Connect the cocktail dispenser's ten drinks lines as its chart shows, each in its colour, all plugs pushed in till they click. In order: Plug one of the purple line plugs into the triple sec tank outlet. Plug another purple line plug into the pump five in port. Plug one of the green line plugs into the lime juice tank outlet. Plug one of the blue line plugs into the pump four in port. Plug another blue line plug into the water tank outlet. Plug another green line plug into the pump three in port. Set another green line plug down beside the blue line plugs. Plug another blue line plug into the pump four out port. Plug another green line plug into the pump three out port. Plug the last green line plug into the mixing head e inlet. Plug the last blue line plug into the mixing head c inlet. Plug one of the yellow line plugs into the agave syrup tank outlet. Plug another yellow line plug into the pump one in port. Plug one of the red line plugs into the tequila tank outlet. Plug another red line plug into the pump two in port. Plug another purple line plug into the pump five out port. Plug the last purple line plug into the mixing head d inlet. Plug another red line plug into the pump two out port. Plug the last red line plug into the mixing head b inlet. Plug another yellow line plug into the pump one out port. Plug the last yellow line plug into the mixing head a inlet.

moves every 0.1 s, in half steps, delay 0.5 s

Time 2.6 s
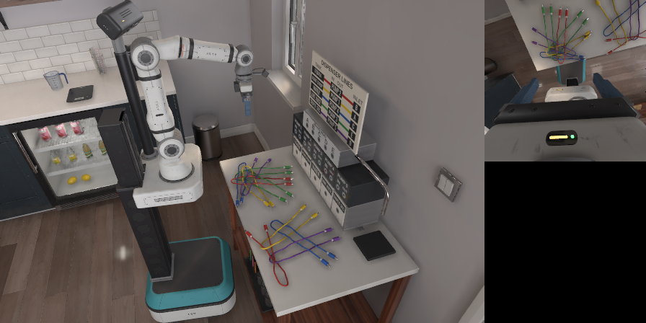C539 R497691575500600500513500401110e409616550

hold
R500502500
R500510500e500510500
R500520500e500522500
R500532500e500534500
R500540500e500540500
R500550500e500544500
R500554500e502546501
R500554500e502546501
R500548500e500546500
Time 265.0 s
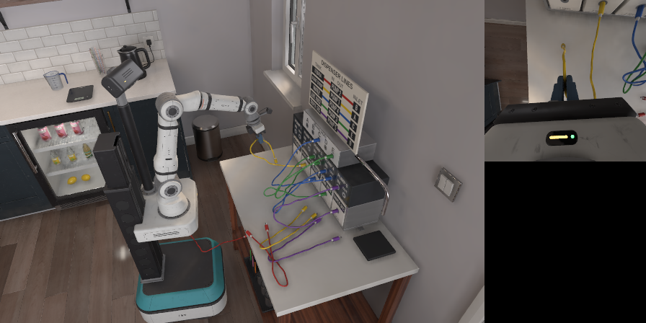C539 R512757602522597511544500410005e418675558

hold
hold
hold
hold
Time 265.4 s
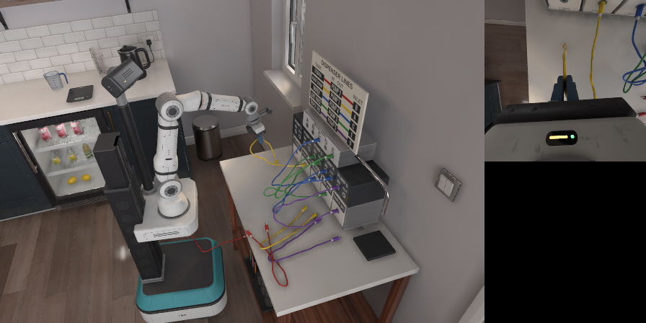C539 R513757602522597511544500410005e418675558

hold
hold
hold
hold
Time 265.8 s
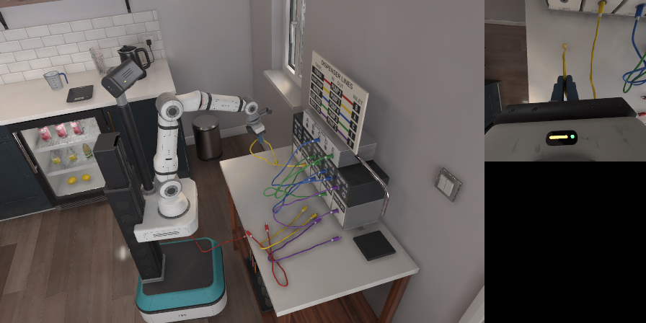C539 R513757602522597511544500410005e418675558

R510524503502502497500
R518548506503506495500
R512566503504506493500
R495564497505504491500
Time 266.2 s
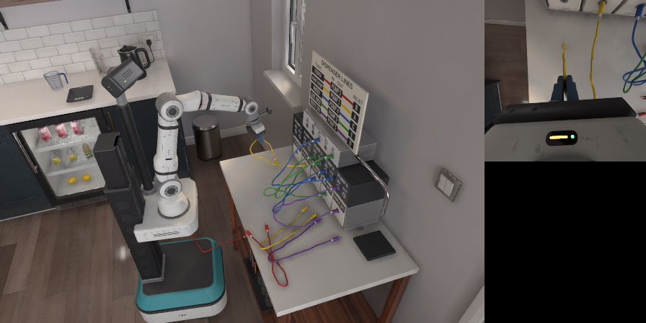C539 R513757602522597511544500410005e418675558

R470560488502502492500
R456554484501502494500
R451552481503500495500
R454552480503500495500
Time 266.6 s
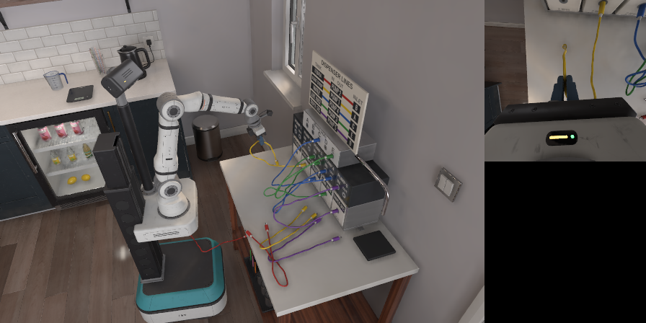C539 R514762603524596511542500409005e420676559

R458554481502500497500
R462558483502500497500
R465562485503500495500
R470564485503500495500
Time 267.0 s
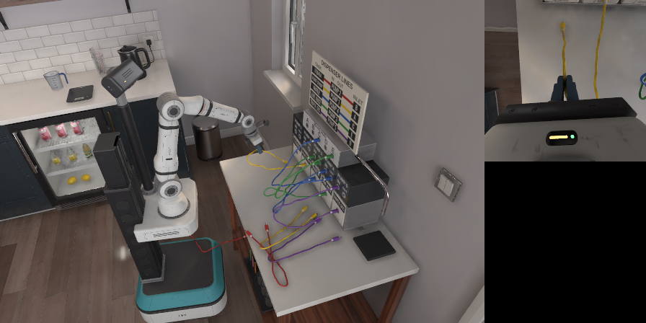C539 R510774601529595513540500408005e418676559

R476566489500500496500
R481566489
R488560493501500498500
R493546496
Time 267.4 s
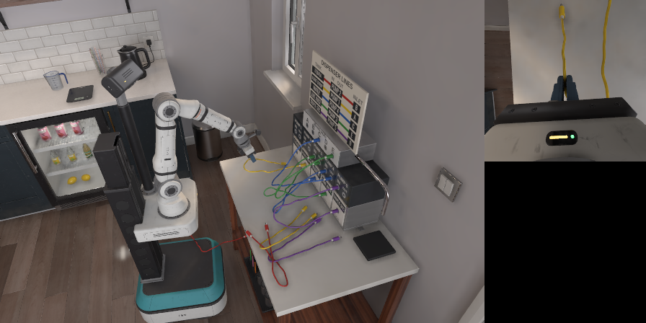C539 R502785598532594515540500408005e415675557

R497526498
hold
hold
hold
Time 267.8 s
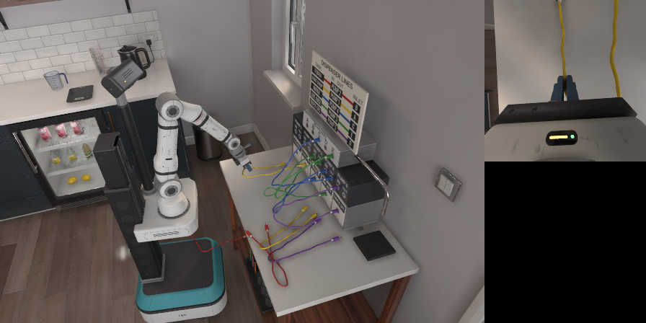C539 R497798595535592515540500408005e419676559

hold
hold
hold
R500500500500500500523
